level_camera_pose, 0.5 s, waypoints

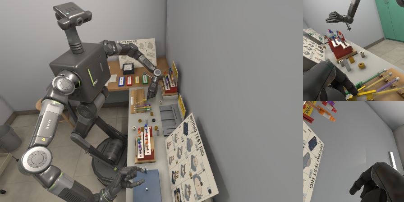R -71 694 286, 99 -16 -4, -3 -42 91, 9, tips 15 30 124, 16 64 125, 6 44 74, -10 41 66, -21 39 60. L -67 859 982, -33 89 -30, 5 33 94, 2, tips 15 -33 124, 16 -58 126, 6 -44 72, -10 -40 64, -22 -39 58. Base. Camera 928, -3 67 74, 100 4 0
R482673322599484496497458591009t500500500i500500500m500500500r500500500l500500500 L483715495467589470505533594002t500500500i500500500m500500500r500500500l500500500 B500500500

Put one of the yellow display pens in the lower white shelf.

R482673322599484496497458591010i499500500 L483691488472591469513536593000t502487496i502512496m500500495r500500495l501499495
